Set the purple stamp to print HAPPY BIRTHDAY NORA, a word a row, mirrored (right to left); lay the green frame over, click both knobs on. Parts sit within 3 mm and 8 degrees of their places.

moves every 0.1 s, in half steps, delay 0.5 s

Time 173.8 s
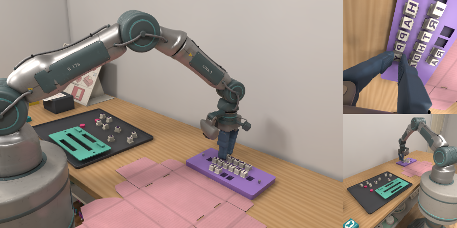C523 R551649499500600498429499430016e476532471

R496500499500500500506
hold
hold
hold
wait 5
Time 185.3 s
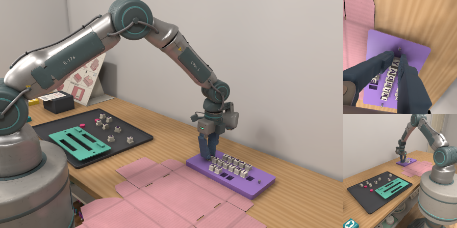C523 R539649500500600499571500570016e470524472

hold
hold
hold
R497494500
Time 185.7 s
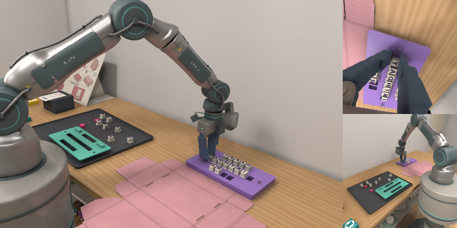C523 R539649501500600499571500570022e470524472

R499490502
R499480502
R496470502500498500503
R478456511500490500500
R452450523500480500500
R419458539500466500500
R394472550500454500500
R385484556500444500500
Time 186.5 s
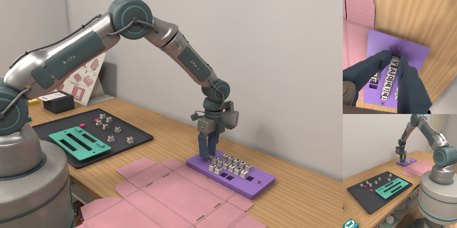C523 R539647501500600499571500570022e469522472

R385492556502438501500
R386496554500434503500
R389496554500434503500
R389498554502434501500
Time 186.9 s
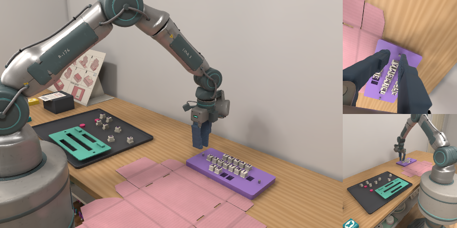C523 R527638507501600499556500583025e459511475

R389500554502434501500
R386502554500436503500
R389506554500440503500
R397514550500450503500
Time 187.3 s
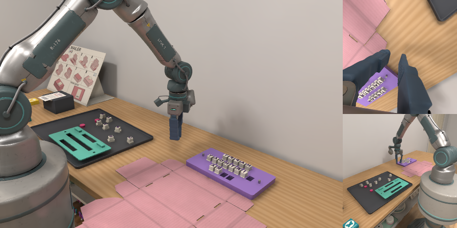C523 R502637519501600499512501599025e446503481

R410522542500462503500
R439528528500476503500
R465530515502486501500
R487524505502492501500
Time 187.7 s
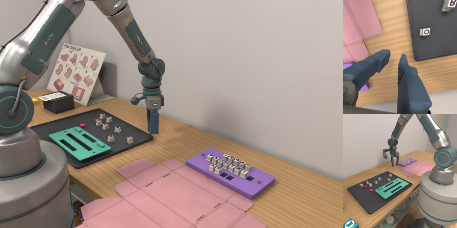C523 R478638531501600500465501593025e434500488

R497512500
R500504500
R500500497
hold
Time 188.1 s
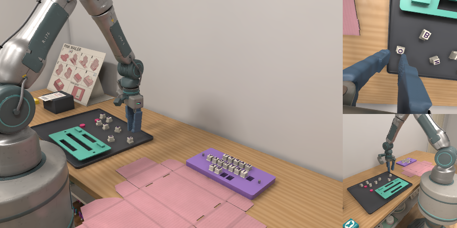C523 R462643539500600499442501581025e429502494

R500498497
hold
hold
hold
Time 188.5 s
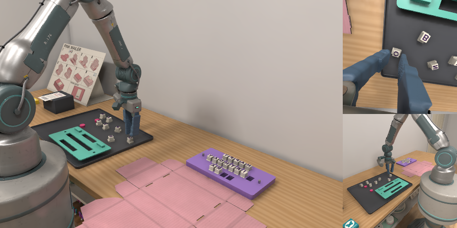C523 R461646540500600500440500580025e430503496

hold
hold
R502498497
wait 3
R500506497
R501516498
R501520498
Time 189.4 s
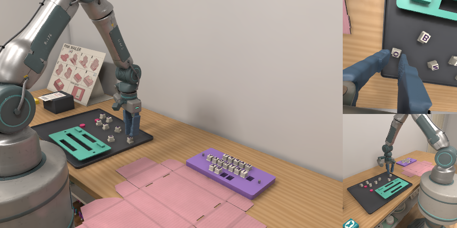C523 R461646540500600500440500580025e430503496

R500516500
R500510497
R500504497
R500502497
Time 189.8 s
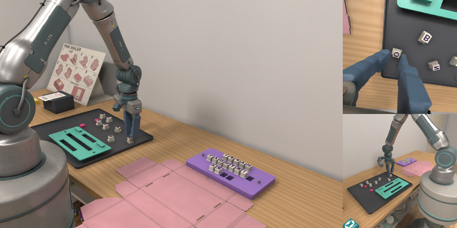C523 R461648540500600500440500580025e431504497

hold
hold
R500498497500500500475
hold
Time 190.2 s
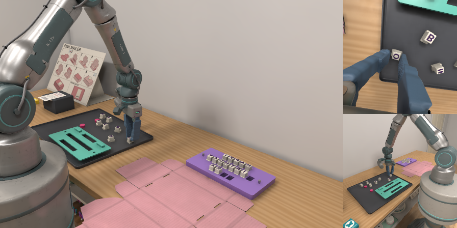C523 R461651540500600500440500580025e432506498

hold
hold
R498496499
hold
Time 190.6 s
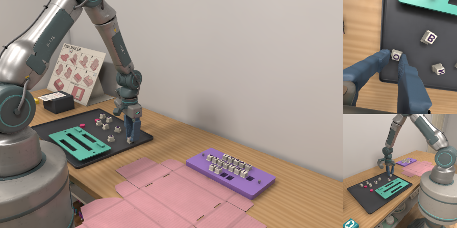C523 R461652540500600500440500580023e432506498

hold
R500498497
hold
R500496497
R500482497
R501464498
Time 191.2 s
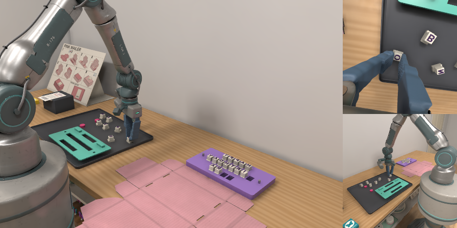C523 R461652540500600500440500580016e432506498

R509442491500506500500
R520428482500512500500
R550432460500522500500
R580448439500530500500
R597468424500538500500
R601482422498544499500
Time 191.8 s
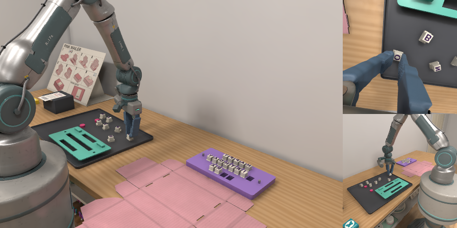C523 R462645539500600500441500581016e430502494

R601492422498548499500
R601496422498550499500
R600498421500552497500
R601500422498554496500
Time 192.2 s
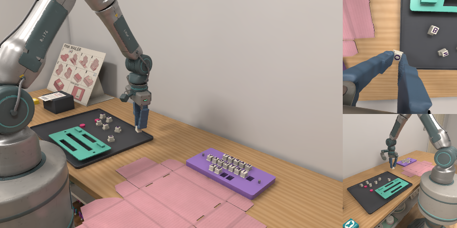C523 R477634528500600501460499592016e434497483

R600500424497554498500
R600500424498554499500
R600500424498554499500
R601500422498550499500
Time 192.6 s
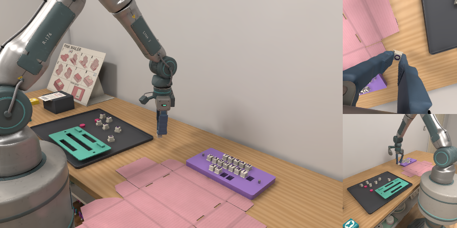C523 R499633511499600501496499600016e444499474

R603504423498546496500
R599508425498544496500
R590514431498536499500
R577522442498528499500
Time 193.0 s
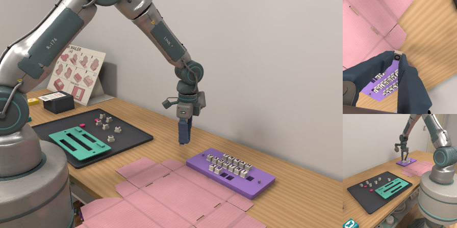C523 R521633495499600500536500593016e456504467

R553528459500520497500
R528530478500512497500
R510522492
R501512498
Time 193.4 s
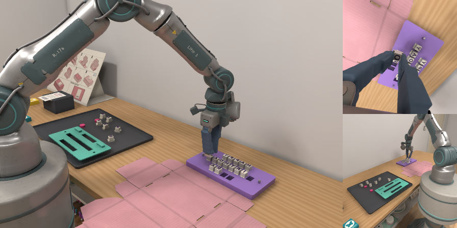C523 R543635478499600500563501577016e468514459

R497504500498500499500
hold
hold
R497498500
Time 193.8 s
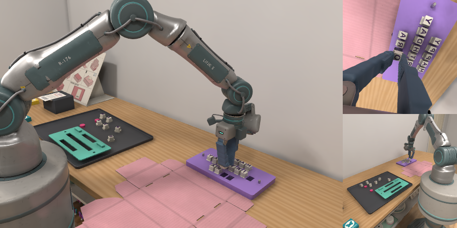C523 R551641472500600499571500570016e474522456

hold
R497498500
hold
hold
hold
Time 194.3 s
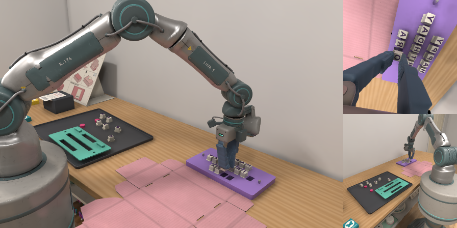C523 R551642472500600499571501570016e474522457

hold
R495496504
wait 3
R498508499
R498518499
R498522499
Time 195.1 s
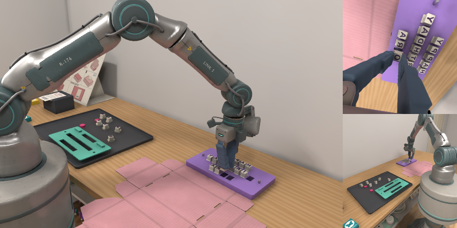C523 R551642473500600499571501570016e474522457

R497516500
R497512500
R497510500
R497510500
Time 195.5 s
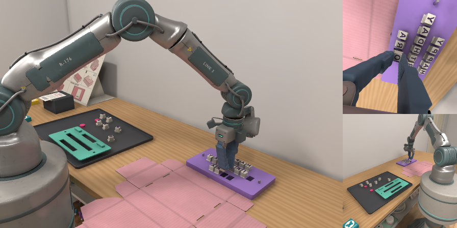C523 R551644472500600499571501570016e475523457

R497508500
hold
R497498500
hold
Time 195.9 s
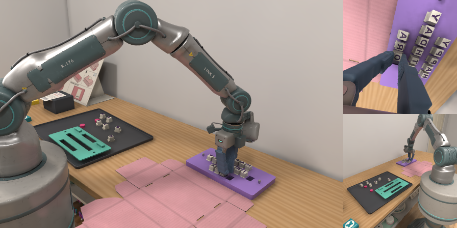C523 R551648472500600499571501570016e476525457

hold
R497498500500500500510
R497498500500500500506
hold
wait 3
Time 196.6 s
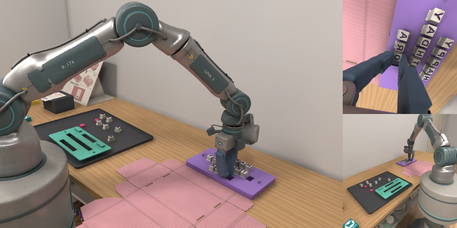C523 R551649472500600499571501570016e476526457

hold
hold
R499494502
R499490502
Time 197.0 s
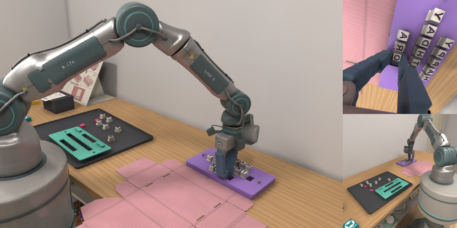C523 R551649472500600499571501570022e476526457

R499480502
R495468504500498500503
R479456517500492500500
R458452532500484500500
R432458555501474498500
R412472573500464500500
R401484582500456500500
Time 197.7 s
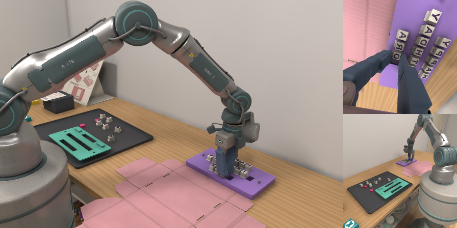C523 R551646473500600499571501571023e475524457

R401490582502450501500
R402494580500446503500
R402498580500444503500
R402498580502442501500
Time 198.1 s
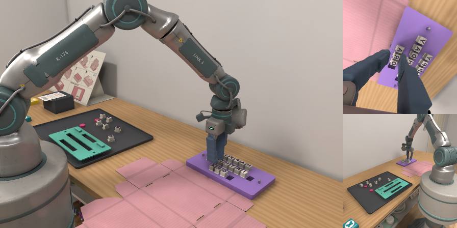C523 R538638484501600499556500583025e466513462

R402496580502440501500
R403496579502440501500
R406498578502440501500
R406500578500438503500
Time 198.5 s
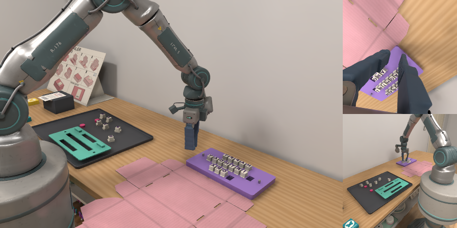C523 R517637501501600499520501598025e455506471

R405498580500438503500
R403498579502440501500
R405496580502442501500
R405498580500444503500
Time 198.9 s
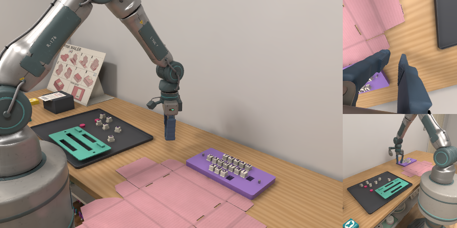C523 R496637519501600500475500597025e444501480

R405500580500446503500
R402504580502448501500
R405506580502454501500
R412514573500462503500
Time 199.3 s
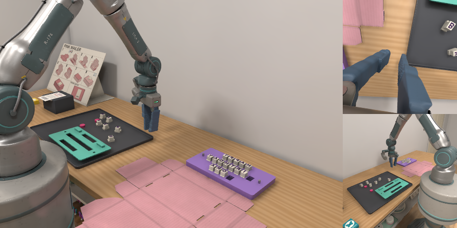C523 R475637536501600500435501576025e434500489

R425522562500470503500
R448528542503478502500
R471530524503486502500
R489522509
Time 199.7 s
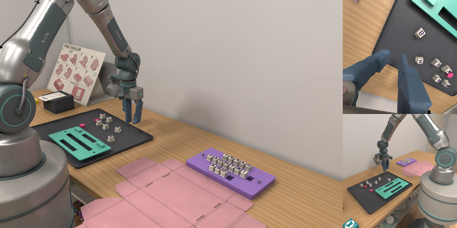C523 R454638553501600499411501546025e423502498

R498514503
hold
hold
R500498497
